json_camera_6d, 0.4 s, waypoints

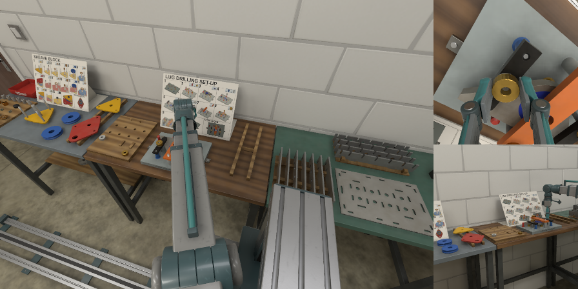R -130 17 949, -1 70 71, -93 26 -26, 31. Base. Camera 786, 0 -70 -72
{"arm": {"position": [-0.130, 0.017, 0.949], "rotation": [0.365, 0.666, -0.650, -0.931, 0.258, -0.259], "gripper": 0.031}, "base": [0.000, 0.000, 0.000]}

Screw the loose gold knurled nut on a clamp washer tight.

{"arm": {"position": [-0.130, 0.017, 0.949], "rotation": [0.618, 0.563, -0.549, -0.786, 0.439, -0.435], "gripper": 0.046}, "base": [0.000, 0.000, 0.000]}
